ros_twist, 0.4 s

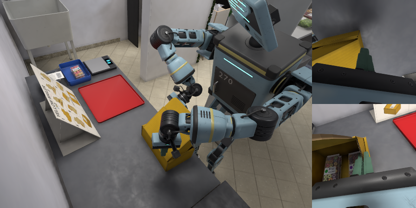R 480 -102 984, 87 -6 -49, -7 -100 -1, 2. L 615 81 995, 1 0 -100, 87 -48 1, 0. Base. Camera 936 369 1734, -45 -53 -72, -81 58 9

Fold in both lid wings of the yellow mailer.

right_twist: {linear: {x: 0.000, y: 0.000, z: 0.000}, angular: {x: 0.00, y: 0.00, z: 0.00}}
right_gripper: {position: 0.000}
left_twist: {linear: {x: 0.009, y: -0.011, z: -0.003}, angular: {x: -0.03, y: 0.02, z: 0.07}}
left_gripper: {position: 0.000}
cmd_vel: {linear: {x: 0.000, y: 0.000}, angular: {z: 0.000}}
